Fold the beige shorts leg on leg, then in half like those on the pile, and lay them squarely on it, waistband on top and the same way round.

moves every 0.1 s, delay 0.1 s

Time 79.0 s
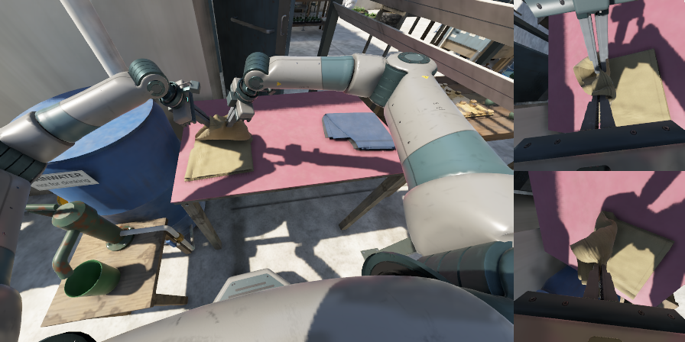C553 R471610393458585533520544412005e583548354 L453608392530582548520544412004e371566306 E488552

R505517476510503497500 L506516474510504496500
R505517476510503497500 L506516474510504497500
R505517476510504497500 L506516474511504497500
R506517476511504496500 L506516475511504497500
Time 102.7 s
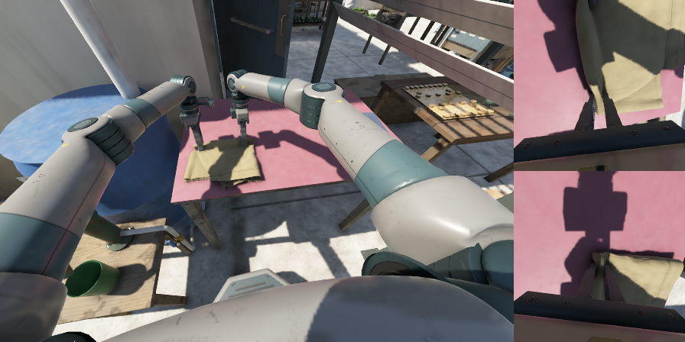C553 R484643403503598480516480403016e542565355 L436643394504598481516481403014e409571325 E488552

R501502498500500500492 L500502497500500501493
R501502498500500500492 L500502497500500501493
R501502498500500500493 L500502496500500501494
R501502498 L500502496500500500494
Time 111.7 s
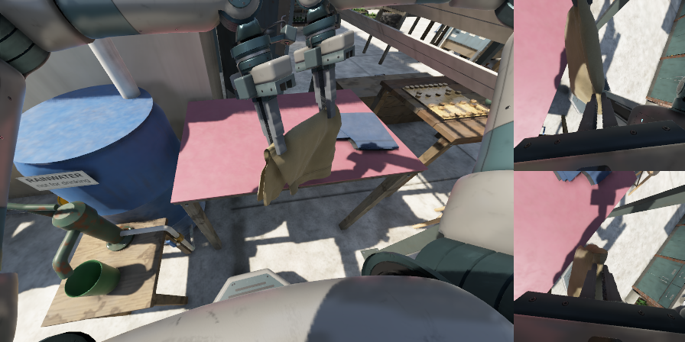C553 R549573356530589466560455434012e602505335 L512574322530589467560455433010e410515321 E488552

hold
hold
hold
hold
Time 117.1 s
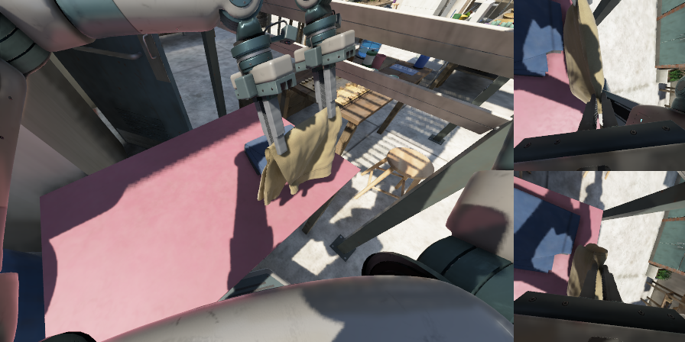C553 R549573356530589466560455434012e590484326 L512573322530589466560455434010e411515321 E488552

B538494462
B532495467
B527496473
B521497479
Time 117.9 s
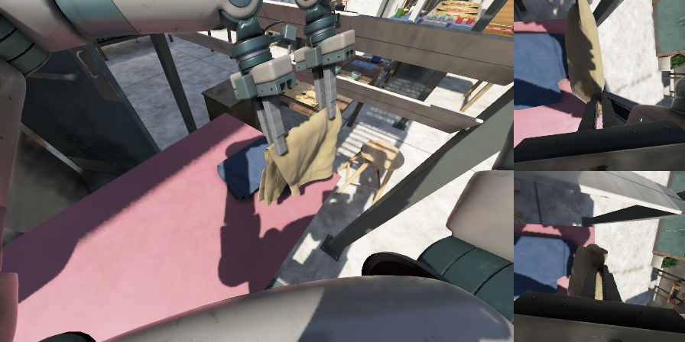C553 R549573355530589466560455434012e590484325 L512573322530589466560455434010e410515320 E488552

hold
hold
hold
hold
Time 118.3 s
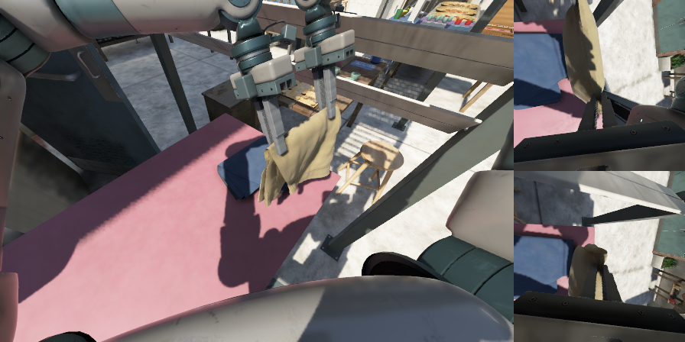C552 R549573356530589466560455434012e590484326 L512573322530589466560455434010e410515321 E488552

hold
hold
hold
R499498498
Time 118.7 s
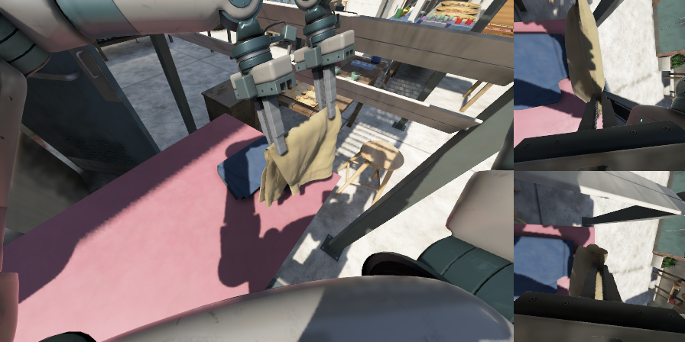C553 R549573356530589466560455434012e590484326 L512573322530589466560455434010e410515321 E488552

hold
hold
hold
hold
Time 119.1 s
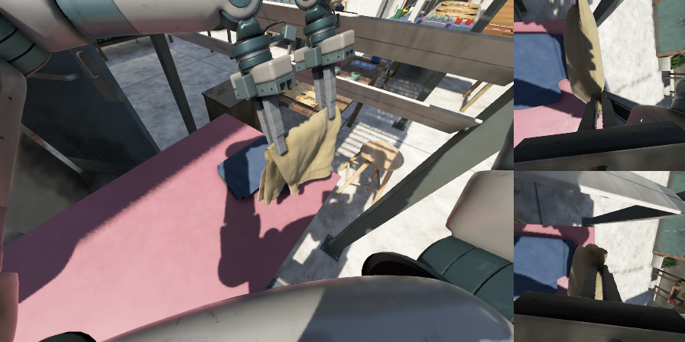C553 R549573356530589466560455434012e590484326 L512573322530589466560455434010e410515321 E488552

hold
hold
hold
hold
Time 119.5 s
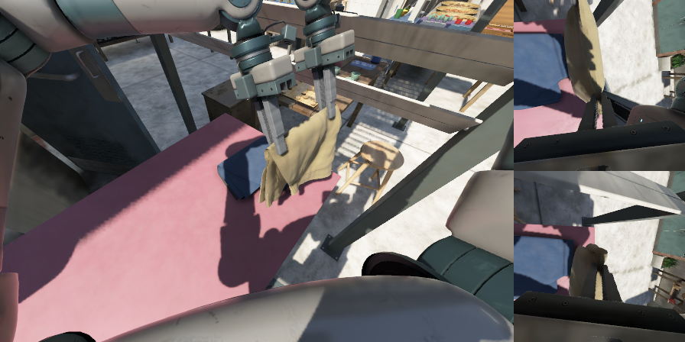C553 R549573356530589466560455434012e590484326 L512573322530589466560455434010e410515321 E488552

hold
hold
hold
hold
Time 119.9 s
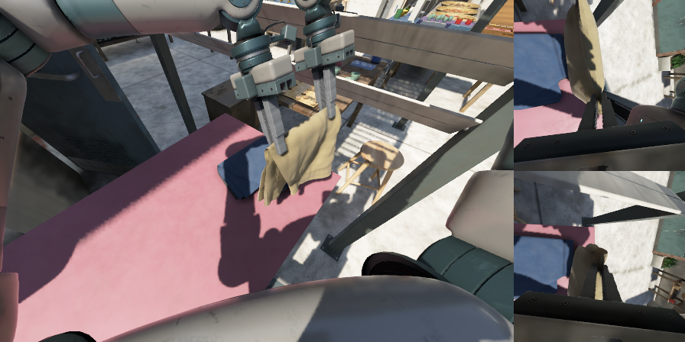C553 R549573356530589466560455434012e590484326 L512573322530589466560455434010e410515321 E488552

hold
hold
R499499499
R496502501 L496502500
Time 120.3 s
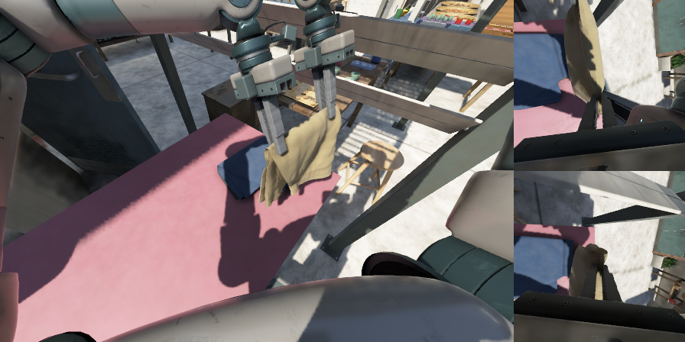C553 R549573356530589466560455434012e590484326 L512573322530589466560455434010e410515321 E488552

R492506503501500500500e496511511 L493506503
R488511507e496519518 L489511506500499500500
R485515511501499500500e496526523 L486515509
R482518513e494532527 L483519512501499501500
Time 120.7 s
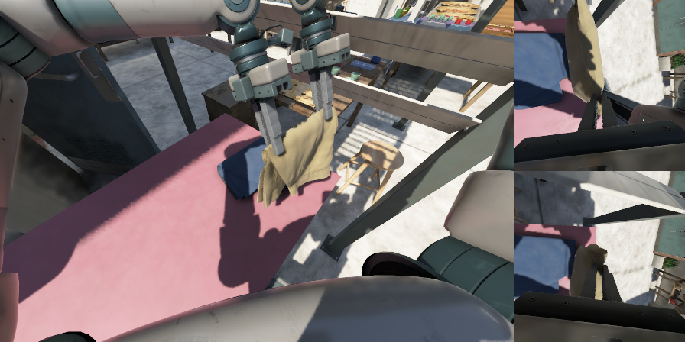C552 R547575357530589467560455434012e589487329 L511575323530589466560455434010e409517321 E488552

R480521515e493536528 L480521514
R479522516501500501500e488532525 L479522516
R479523517 L479523517501500501500
R480522518 L480523518
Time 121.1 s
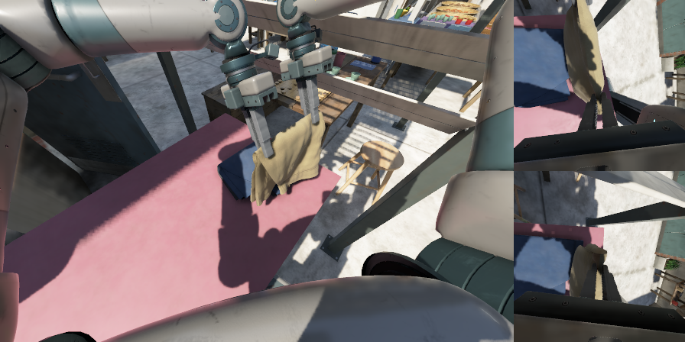C553 R541582362530589467561455434012e587498337 L506582327530590467561455434010e405522321 E488552

R480522519502500501500 L480523518501500501500
R481522520 L481522519
R481523520 L481523519502500501500
R481523520 L481523520
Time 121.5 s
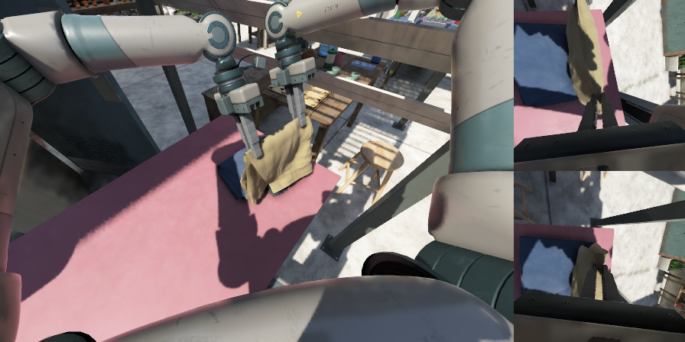C553 R534591369529590468561457434012e580504343 L498591335529590468561456434010e401528321 E488552

R481523519502500501500e480529517 L481523519e494513501
R481523519e482530516 L481523519501500501500
R482523518502500501500e481528514 L481522519502500502500
R483521517502500501500e479522511 L482521518
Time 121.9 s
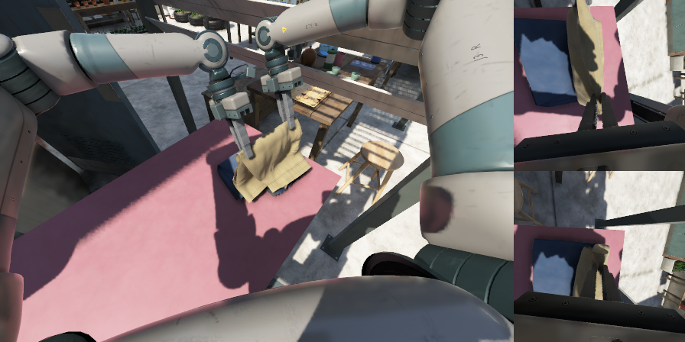C553 R528599376528591469562458434012e574512348 L492599342528591469561458433010e399532321 E488552

R484519515502500502500e481519509 L483520516
R487515513e483516507 L486516512501500501500
R490511510 L490511509
R495506505 L494506504501500501500
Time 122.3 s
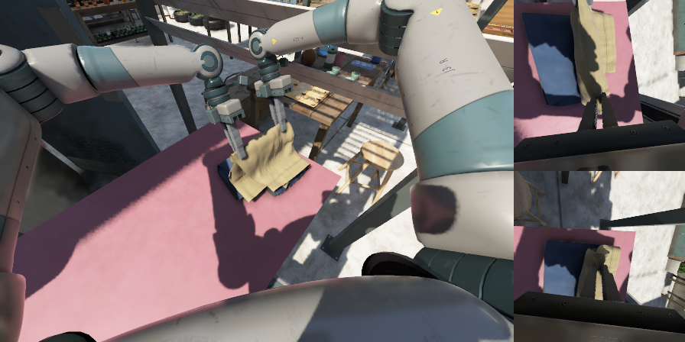C553 R522606382527592470563460433012e568518351 L486606348527592470562460433010e397536321 E488552

R498502501
hold
hold
R500499499 L500499499
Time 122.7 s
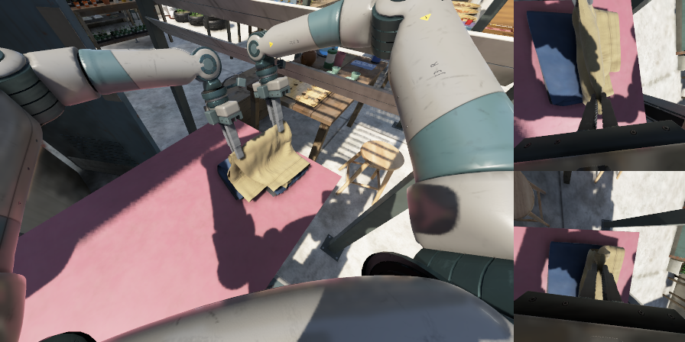C553 R521608384527592471563460433012e566520352 L485608350526592471562461433010e397537321 E488552

R499499500
R497502502 L498501502
R495504505 L495504504
R492508509 L491509509
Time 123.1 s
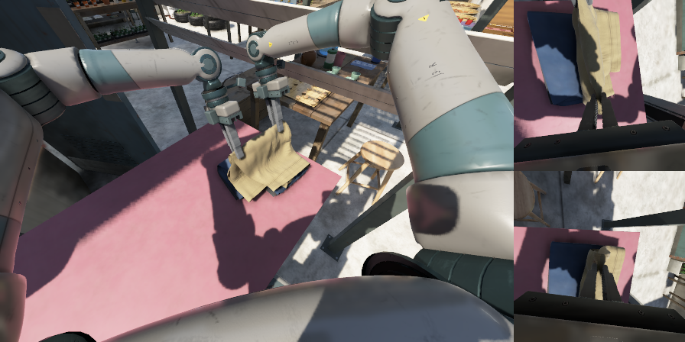C553 R520608385527592471563460433012e565520352 L484608350526592471562461432010e397537321 E488552

R489512512 L488512512
R487516514 L486516514
R486518515 L486518515
R486520515 L486520515
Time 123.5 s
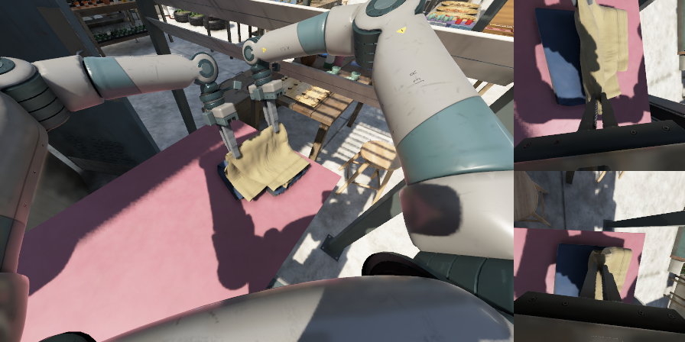C553 R516613389527592470563460433012e560525353 L480613355527592471562460433010e396540322 E488552

R486521515 L486521515
R487522514 L486522514
R487523513 L487523513e504515503
R489522512 L488522512
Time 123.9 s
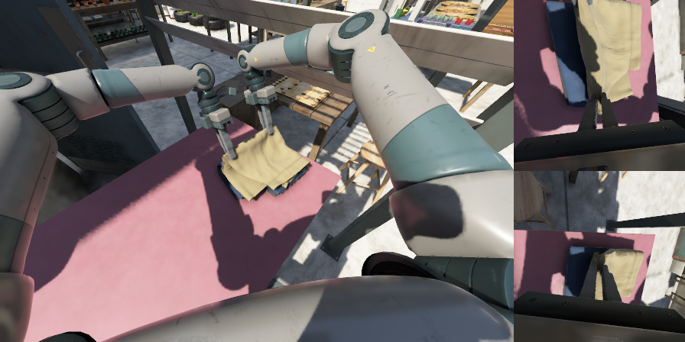C553 R512621394527592470563460433012e552533355 L476621360527592471562460433010e396546322 E488552

R490521510 L490521510
R493517508 L492518507
R495513505 L494513505
R497507502 L497508502
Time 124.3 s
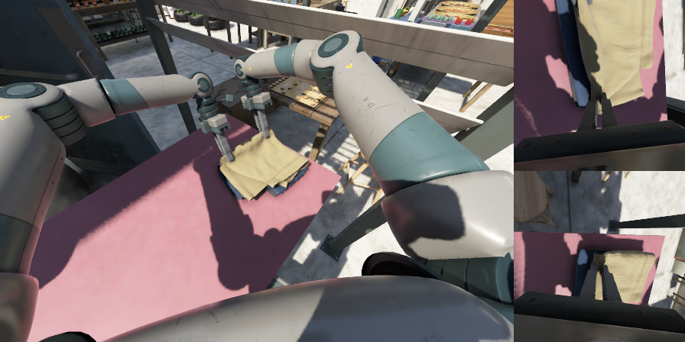C553 R509628398527592470563460433012e545541356 L473628364527592471562460433010e397550322 E488552

hold
L500500499
hold
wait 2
R499500501501501500538 L498500501500500500540
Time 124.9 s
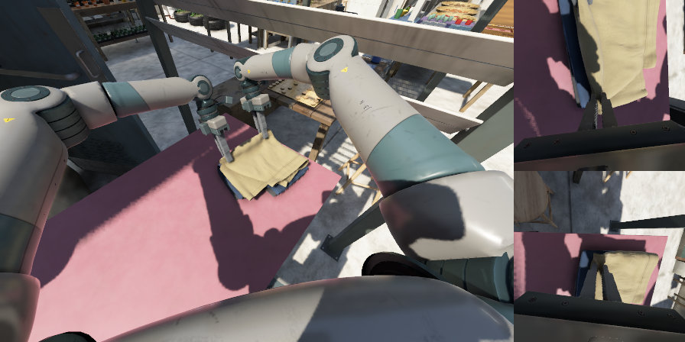C553 R508630399527592471563460433012e543543356 L472630365526592471562461433010e397552322 E488552

R497501502 L497500502
R497501502 L497500502
R497500501 L497500502
R496499503 L495499504
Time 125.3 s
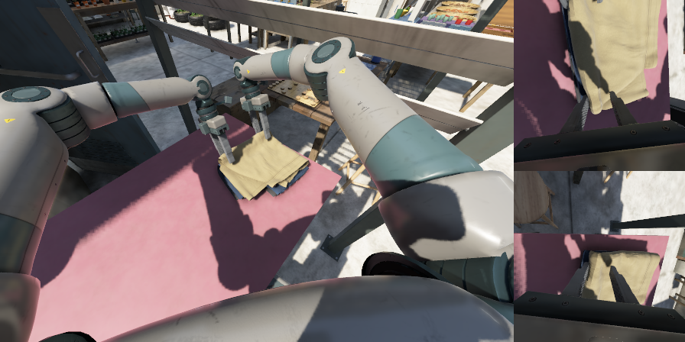C553 R507630400526592471562461432050e542544356 L471630366527592471562461433050e397552322 E488552

R492498507 L493499507501500501500
R490496510502499502500 L490496510503500502500
R489492511504500503500 L489493512504500503500
R489488510506500505500 L488487512506500505500
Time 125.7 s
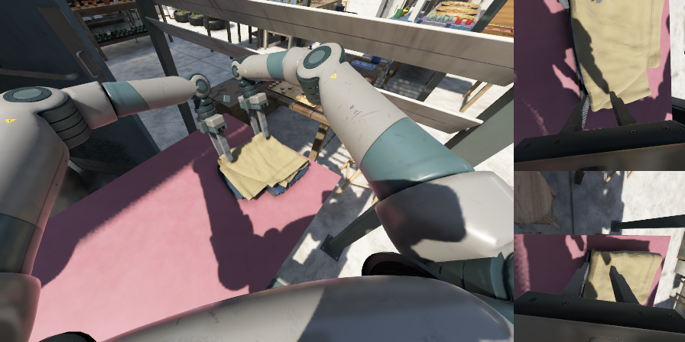C553 R504630402526592471562461432050e537546355 L469630368526592472563462432050e397552322 E488552

R490484510507500506500 L490484510506500506500e504481501
R492481508507500506500 L492481508507500506500e502480500
R494479505506500506500 L494480506507500506500e503479500
R497479502506500506500 L496479502506500506500
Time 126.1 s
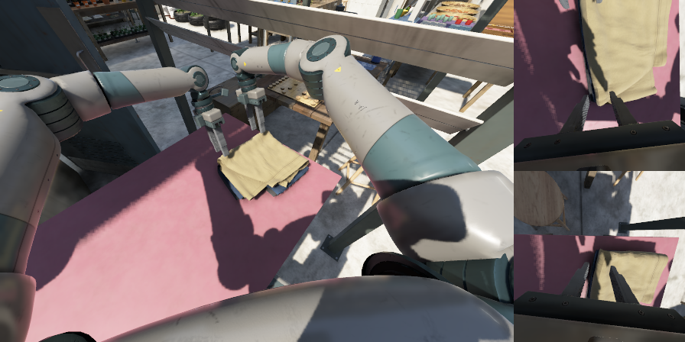C553 R501625406520596478565470430050e539542355 L465625372520596478565470430050e397546322 E488552

R499479499505500505500e518478498 L498479499505500505500
R500478495505500504500 L500479496504500504500
R501478493504500504500 L500479494504500504500
R500479491504500504500 L500479492504500504500
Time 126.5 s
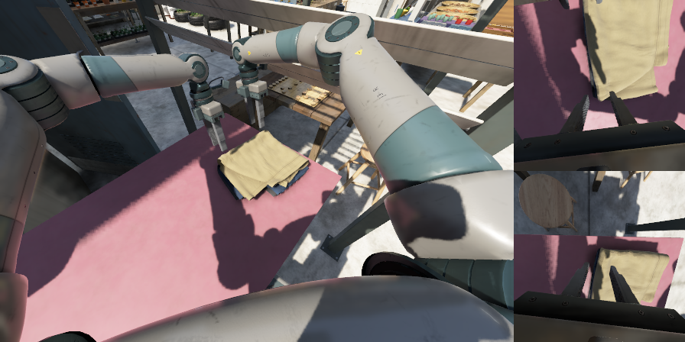C553 R500619407514598485566479428050e546533355 L464619373514598485566479428050e396539321 E488552

R500479491504500504500 L500478491504500503500
R500479490503500503500 L500479490503500503500
R500479490503500503500 L499480489503500503500
R500481488503500503500 L499481489503500503500
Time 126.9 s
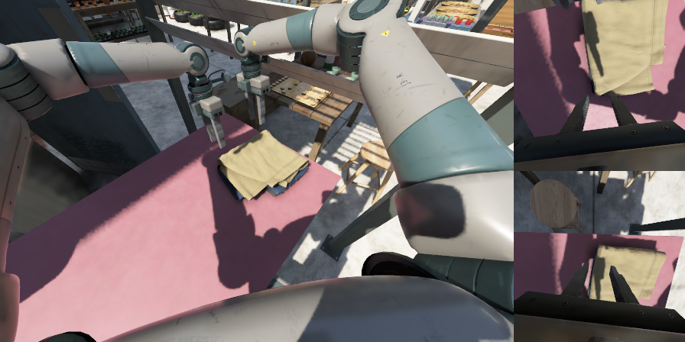C553 R500612404510599490567486427050e553525354 L464612370510599489567485427050e395533320 E488552

R500482488503500503500 L499481488503500503500
R499482486503500503500 L500482487503500503500
R500482486502500503500 L500483486
R499483486502500502500 L500484486502500502500
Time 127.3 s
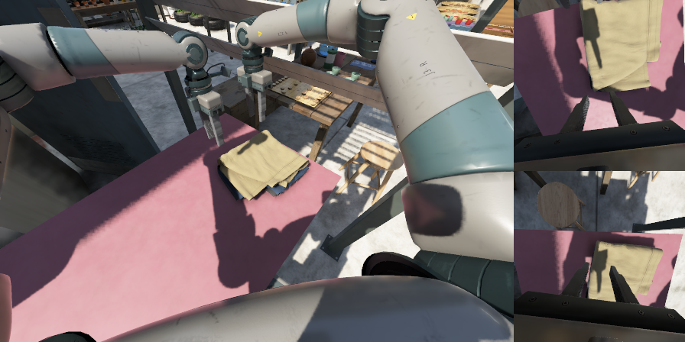C553 R500606401507600493567491427050e560519352 L464605366506600493568491427050e394527318 E488552

R500486487502500502500 L499486486502500502500
R499489488 L499488488e499489496
R500491490 L499492491501500501500
R500494493500500501500 L500494494
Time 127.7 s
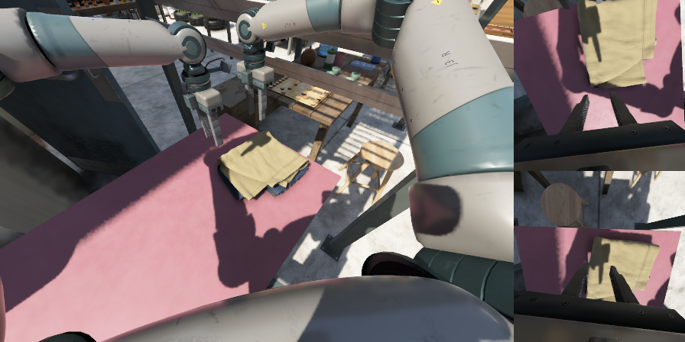C553 R499601397504600496568494427050e564514350 L463601363504600495568494427050e392523316 E488552

hold
hold
hold
R503502496499500499500 L506500497501500501530
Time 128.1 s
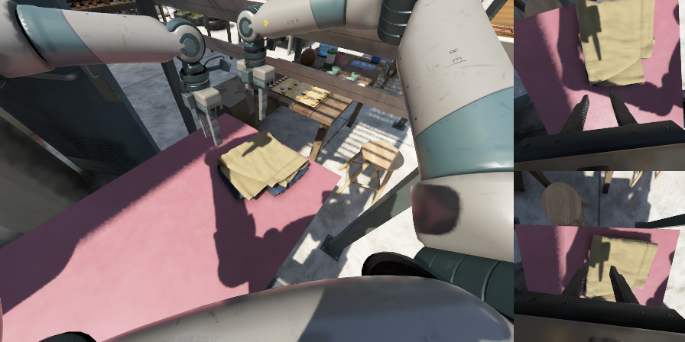C553 R499599395503600496568495427050e566513350 L463599361504600496568495427050e392521315 E488552

R507504492498500497500 L513501495503500502500
R513508488496500496500 L523503491505500503500
R518510485494500495500e499505502 L530504489506500504500
R522512482493500494500 L537506487507501504500
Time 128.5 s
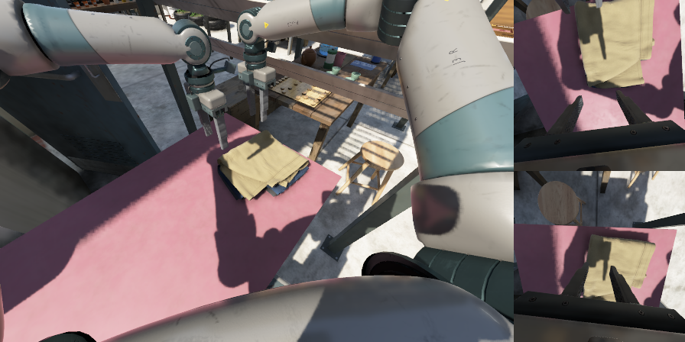C553 R501601393506600494568491427050e566514350 L467600360502600499568498427080e394520316 E488552

R523514481492500492500 L540507487508501505500
R522514480491500492500 L541509486508501505500e541490512
R521515481491500492500 L541509486508500505500
R520514483491500492500 L540510487508500505500
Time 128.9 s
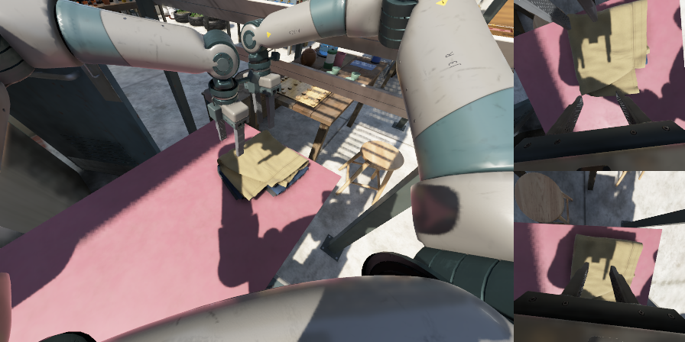C553 R509606387514598485566479428050e567515350 L480603356496600508567509426080e406517320 E488552

R518514485492500492500 L539510489509500505500
R516514487491500492500 L539511489509500505500
R514514489491500492500 L538512490509501505500
R512514491492500492500 L536513490508500506500
